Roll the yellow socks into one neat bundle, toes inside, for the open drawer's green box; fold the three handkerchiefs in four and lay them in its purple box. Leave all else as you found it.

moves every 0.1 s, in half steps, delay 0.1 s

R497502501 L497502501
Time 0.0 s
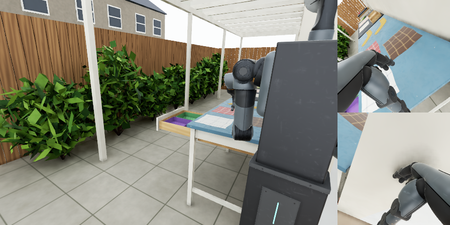C517 R689590458501600500563500577096t517487622i529606624m506607625r482607621e659582362 L615574532500600501437501422096t517513622i529394623m506393625r482393621e592584449

Re529502488
Re572506483
Re599504482
Re607496485
Re606488487
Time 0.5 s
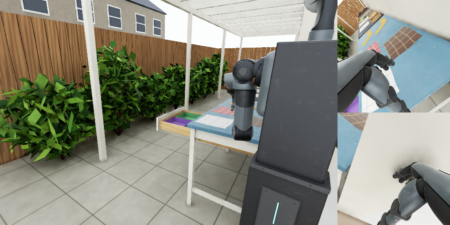C517 R689590458501600501563499577096t517487622i529606623m506607625r482607621e678582361 L615574531500600501437501422096t517513622i529394623m506393625r482393621e592584449

R497502501e604480490
R497502501e603474494
Re599468497
R500502500e596460500
R493502495497498501500t500504501i500496501m500496500r500496500e579460494
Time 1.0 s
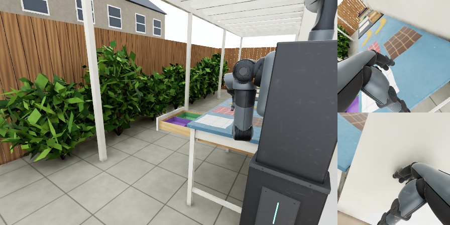C517 R689589458501600501563499577096t517487622i529606623m506607625r482607621e705576364 L615574532500600501437501422096t517513622i529394623m506393625r482393621e592584449

R478502484497490501500t500509502i499491501m500490500r501490500e537474475
R459502480500484500500t500511501i499489501m500488500r501488500e498492464
R438502487500484500500t500512501i499488500m500488500r501489500e488502482
R428500506500484500500t500512500i499488500m500488500r501488500e498504514
R427502528500482500500t500511500i499488500m500488500r501488500e487514536
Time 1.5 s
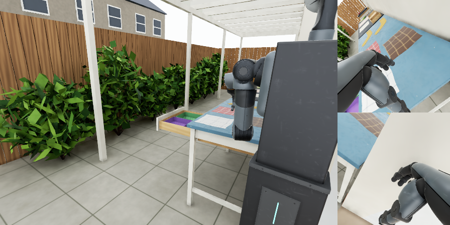C517 R677589455501600500553499585072t517502624i528590625m506592625r483592621e708574365 L615574531500600501437501422096t517513622i529394623m506393625r482393621e592584448

R434502541499482502500t500511500i499488500m500488500r501488500e476518540
R447502538499482502500t500511500i499494500m500489500r501490500
R460502527500486500500t500506500m500499500r500495500
R479502513500492500500t500498500i500499500m500499500r500499500
Rt500501500i500497500m500498500r500498500
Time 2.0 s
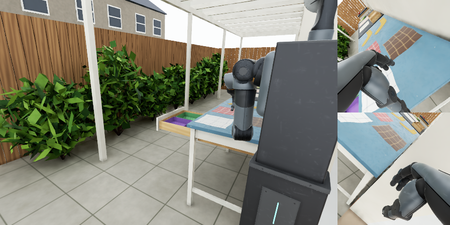C517 R664590463501600500541500591051t517513624i527580625m506581625r485579621e702578376 L615574532500600501437501422096t517513622i529394623m506393625r482393621e592584448

Rt500506499i500496499
Rt500501500i500499500m500499500r500499500
Rt500501500i500499500m500499500
Rt499500500
R497502503t500501500
R497504503r500499500
hold
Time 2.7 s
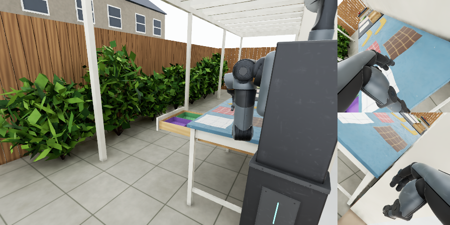C517 R664590463500600500541500591044t517516624i526577625m506577625r485578621e702578376 L615574531500600501437501422096t517513622i529394623m506393625r482393621e592584448

hold
hold
R499498502 L498500504
R499486502e508482486 L498488504e503486497
R497472503e508466486 L497474501e502470494
R497464501e507456483 L497464501e501460492
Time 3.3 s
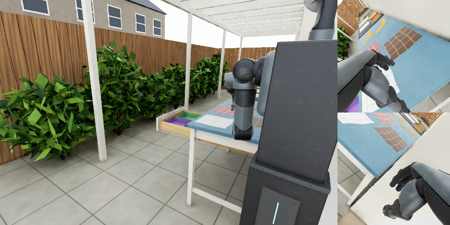C517 R664587463500600500541500591044t517516624i526577625m506577625r485577621e703575376 L615572532500600501437501422096t517513622i529394623m506393625r482393621e592581449

R497470501e507460483 L497468501e501464492
R497482501e507474483 L497482501e502478494
hold
hold
hold
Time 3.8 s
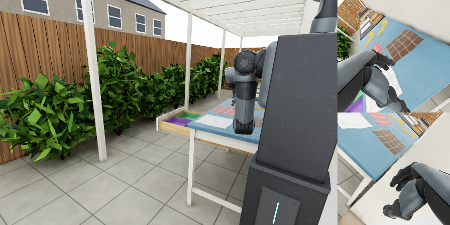C517 R664582463500600500541500591044t517516624i526577625m506577625r485577621e703570376 L615566531500600501437501422096t517513622i529394623m506393625r482393621e592576449

hold
hold
B500500501
B500500506
B499500513
B499500520
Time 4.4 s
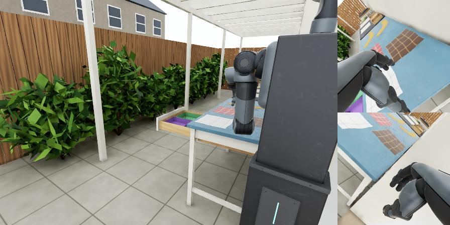C517 R663581463500600500539500592044t517516624i526577625m506577625r485577621e703570377 L613566531500600501439501421096t517513622i529394623m506393625r482393621e591576448

B499500527
B499500533
L497502503 B499500538
B498500543
B498500549
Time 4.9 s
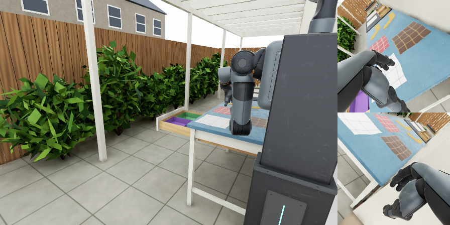C517 R655581467500600500529500596044t517516624i526577625m506577625r485577621e704570388 L597566529500600501448501415096t517513622i529394623m506393625r482393621e584576444

L496502500 B498500554
B498500559
R497502503 B497500563
B497500568
L496502500 B497500572
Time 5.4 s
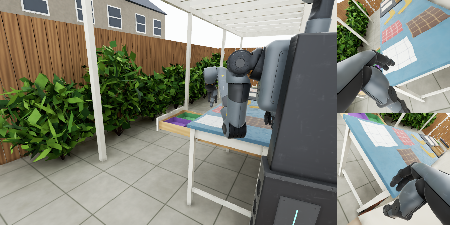C517 R638582473500600500507500600044t517516624i526577625m506577625r485577621e703570406 L568566520500600501468501405096t517513622i529394623m506393625r482393621e574576433

B498500575
B497500578
L497504501 B497500580
B497500582
B497500584
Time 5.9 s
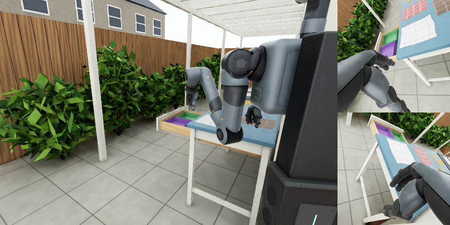C517 R612581473500600500475500597044t517516624i526577625m506577625r485577621e696570430 L530566496500600501500501400096t517513622i529394623m506393625r482393621e564576417

B496500585
B496500585
B497500585
B497500585
B497500586
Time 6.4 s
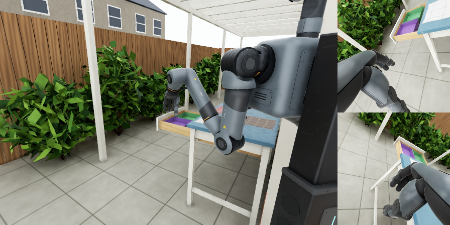C517 R589581466500600500449500586044t517516624i526577625m506577625r485577621e682570451 L504566465500600501528501404096t517513622i529394623m506393625r482393621e560576398

B497500583
B497500579
B497500576
B497500574
B497500570
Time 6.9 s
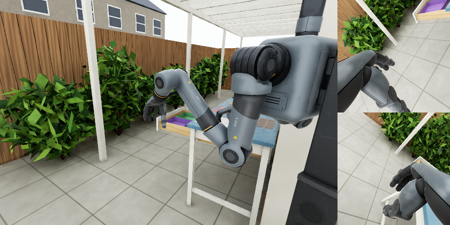C517 R569581454500600500425500566044t517516624i526577625m506577625r485577621e663569466 L489566427499600501556501417096t517513622i529394623m506393625r482393621e561576379

B497500566
B497500561
B498500556
L498502504 B498500550
B498500546
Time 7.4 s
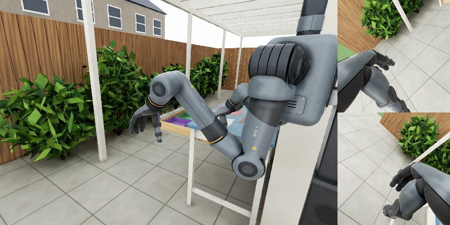C517 R557581439500600500412500547044t517516624i526577625m506577625r485577621e646569473 L485566394499600501574501432096t517513622i529394623m506393625r482393621e566576366

B498500540
B498500535
L500502504 B499500528
B499500522
B499500515
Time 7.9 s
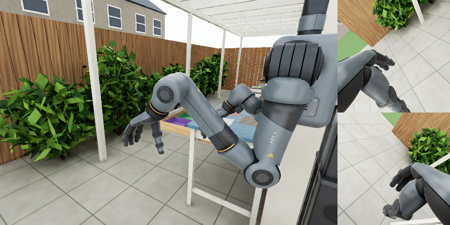C517 R551581429500600501406500534044t517516624i526577625m506577625r485577621e635569475 L486566375499600501582501443096t517513622i529394623m506393625r482393621e570576359

R498502504 L497504503 B499500509
B501500503
B503500499
L498502504 B506500497
B510500496
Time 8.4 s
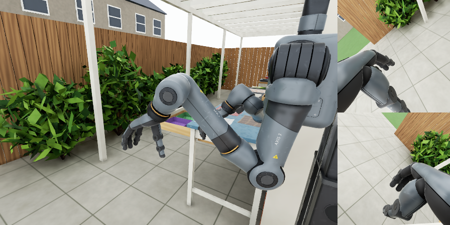C517 R550581428500600500405500532044t517516624i526577625m506577625r485577621e633569476 L486566373499600500583501445096t517513622i529394623m506393625r482393621e570576359

B514500495
B518500494
B522500492
B526500491
B530499490
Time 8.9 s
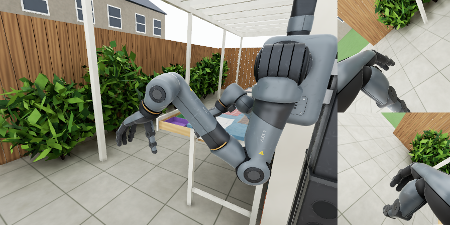C517 R543581435500600501406500534044t517516624i526577625m506577625r485577621e626569482 L478566380499600500582501443096t517513622i529394623m506393625r482393621e561576366

B534499489
B539499491
B541499493
B543499489
B546499488
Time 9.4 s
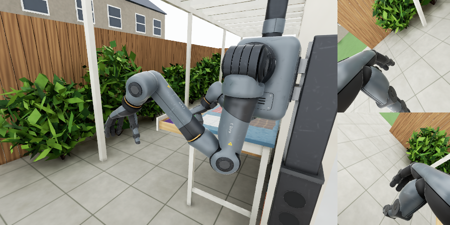C517 R528581449500600500407500538044t517516624i526577625m506577625r485577621e613569494 L461566398499600500580501440096t517513622i529394623m506393625r482393621e542576381

B549499488
B552499487
B555499485
B558499485
B561499483
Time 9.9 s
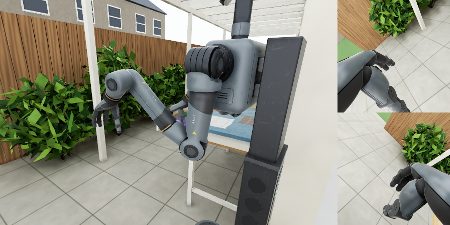C517 R505581474500600500410500543044t517516624i526577625m506577625r485577621e595569511 L435566426499600500576501435096t517513622i529394623m506393625r482393621e518576402

B563499483
B564499483
B566499483
B568499482
B570499481
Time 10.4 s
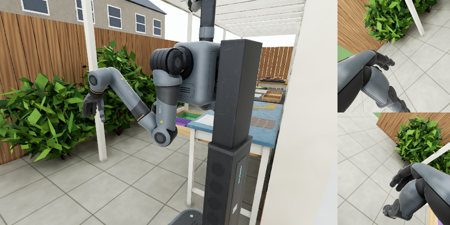C517 R485581498500600501413500549044t517516624i526577625m506577625r485577621e574569533 L412566455499600501572501431096t517513622i529394623m506393625r482393621e490576429

B571498480
B573498480
L502500501 B573498481
B574499482
B575499481
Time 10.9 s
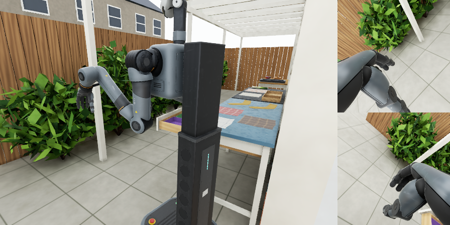C517 R458581536500600500417500556044t517516624i526577625m506577625r485577621e553569559 L382566499499600501566501425096t517513622i529394623m506393625r482393621e461576463

B575498480
B575498478
B574498481
B574499482
L501502498 B574499481
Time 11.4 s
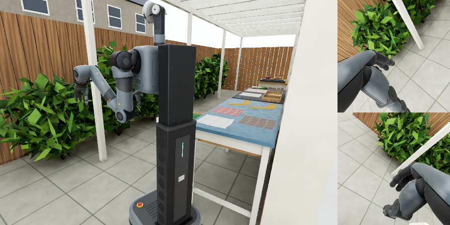C517 R439581568500600500421500562044t517516624i526577625m506577625r485577621e533569588 L360566537499600501561501420096t517513622i529394623m506393625r482393621e434576499

B574498480
B573498479
L501502503 B571499482
B569499483
B568499481
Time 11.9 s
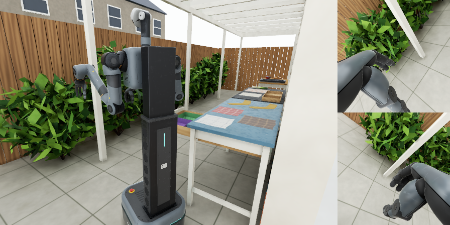C517 R419581609500600500426500568044t517516624i526577625m506577625r485577621e515569618 L337566584499600500554501416096t517513622i529394623m506393625r482393621e410576536

B566498481
B565499483
B563499484
B560499485
B557499484
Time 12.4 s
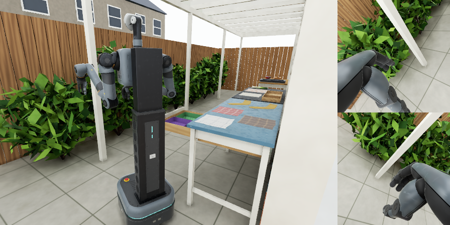C517 R406581639500600500431500572044t517516624i526577625m506577625r485577621e502569645 L324566619499600501549501413096t517513622i529394623m506393625r482393621e392576570

B555499486
B553499486
B550499487
B546499488
R501502498 B543499489
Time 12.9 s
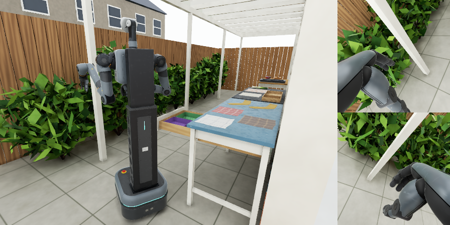C517 R396581670500600500435500576044t517516624i526577625m506577625r485577621e493569667 L312566655499600501543501410096t517513622i529394623m506393625r482393621e378576599

B540499490
B537499491
B533499492
B529500494
B525500496
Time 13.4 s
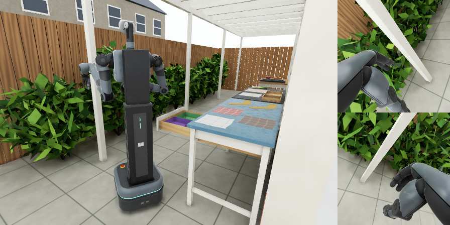C517 R390582689500600500438500579044t517516624i526577625m506577625r485577621e488569682 L306566678499600501540501408096t517513622i529394623m506393625r482393621e370576619

B522500496
B518500495
B514500496
B510500496
B506500497
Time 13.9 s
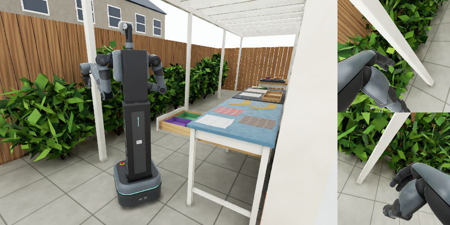C517 R388581698500600500439500579044t517516624i526577625m506577625r485577621e485569690 L304566687499600501539501408096t517513622i529394623m506393625r482393621e367576628

hold
B502500496
B505500493
B508500490
B512500487
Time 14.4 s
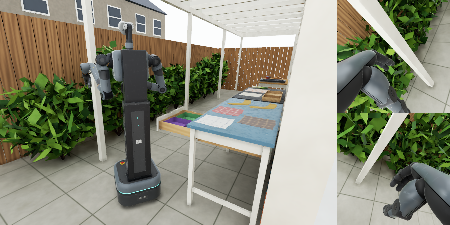C517 R388581700500600500441500581044t517516624i526577625m506577625r485577621e485569691 L304566691499600501537501407096t517513622i529394623m506393625r482393621e366576631

B515499484
B518499482
B521499480
B525499478
B528499474
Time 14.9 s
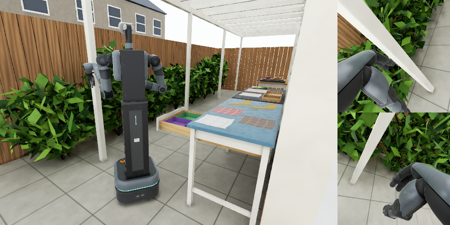C517 R391581713500600500447500585044t517516624i526577625m506577625r485577621e486569696 L306566711499600501529501404096t517513622i529394623m506393625r482393621e363576646

B531499470
B534499466
B537499463
R502502501 B540498460
L501502503 B543498456
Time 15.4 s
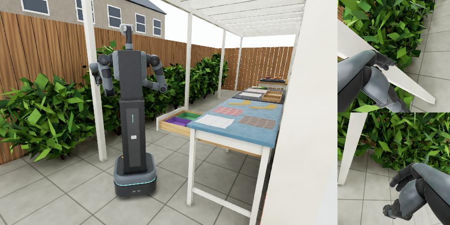C517 R396581735500600500460500591044t517516624i526577625m506577625r485577621e489569706 L312566745500600501516501401096t517513622i529394623m506393625r482393621e360576673

B545498454
B548498452
L502502501 B551497448
B553497445
B555497444
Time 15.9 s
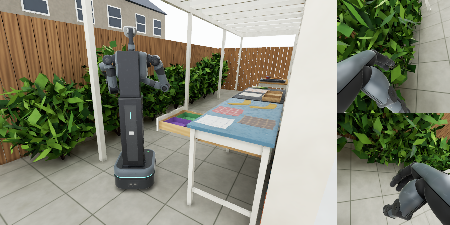C517 R410581765501600500478500598044t517516624i526577625m506577625r485577621e495569717 L329566791500600501496501400096t517513622i529394623m506393625r482393621e362576710

B557497442
B560496439
L502502501 B562496436
B563496436
B565496434
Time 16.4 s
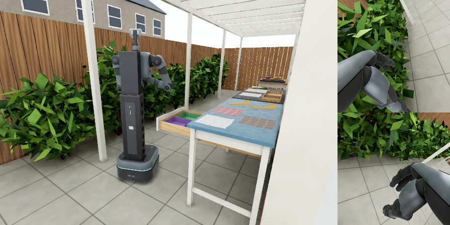C517 R434581797501600500502500600044t517516624i526577625m506577625r485577621e506569730 L362566841500600501473501404096t517513622i529394623m506393625r482393621e375576755

R503502499 B567495432
R503502499500502500500 B568495430
B570495429
B571495429
B572494427
